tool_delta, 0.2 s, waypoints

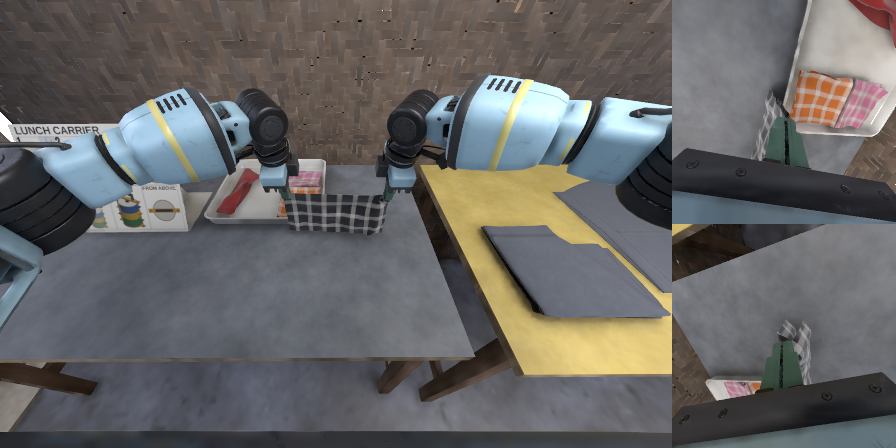R 131 350 446, 0 97 25, 1 25 -97, 1. L -126 349 448, 0 97 25, -1 -25 97, 2. Base. Head 0 46. Camera 1306, 0 72 70, 100 0 0

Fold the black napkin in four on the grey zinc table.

R500507506503500500499 L501493506497500500498 B500500500
